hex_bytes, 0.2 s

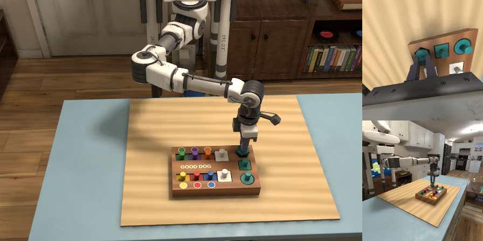R 209 997 887, 0 100 0, 4 1 -100, 16. Base. Camera 1093, 0 71 71, 100 0 0

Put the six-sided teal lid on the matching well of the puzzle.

8018007EE800801847EFF800800800
